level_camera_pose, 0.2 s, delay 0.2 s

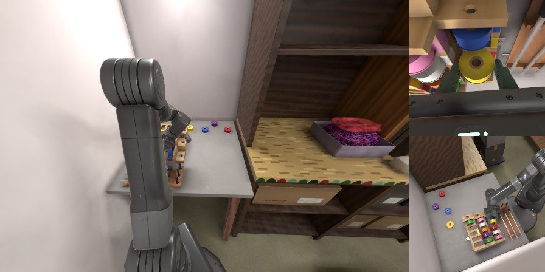R -236 526 591, -57 82 10, -3 10 -99, 55. Base. Camera 619, 0 60 80, 100 0 0
R441632398443582510497510401055 B500500500

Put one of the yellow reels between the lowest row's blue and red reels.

R441632398443581510497511401050
